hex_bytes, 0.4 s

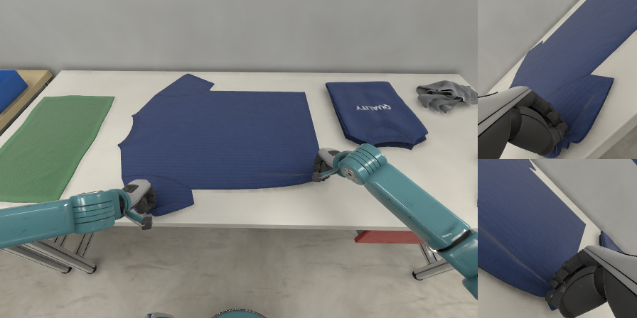R 249 580 397, 0 100 1, 2 -1 100, 0, tips 17 42 122, 22 57 125, 4 56 124. L -249 580 289, 0 100 0, -2 0 -100, 0, tips 15 -51 119, 22 -53 124, 4 -55 123. Base. Head 0 52. Camera 1395, 0 78 62, 100 0 0

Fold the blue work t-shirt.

8017E97EE81080381BFFF8008008008007EE8068008008007FB8107EA7CF806803FFF8007ED7ED7FB8087F48018137F7800800800800800
